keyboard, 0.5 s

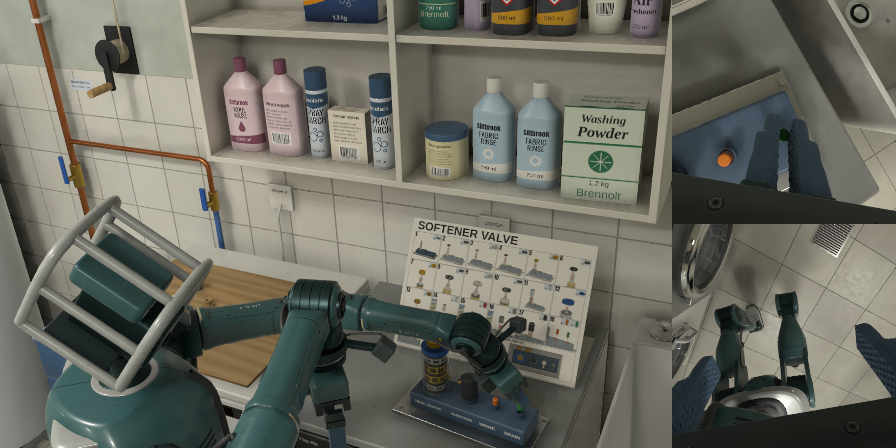R -71 747 845, 0 100 0, 20 0 -98, 110. L 268 995 1178, 47 86 17, 34 0 -94, 9. Base. Camera 1092, -4 45 89, 100 9 0

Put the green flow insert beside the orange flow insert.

L> d1 f6 s1 x3
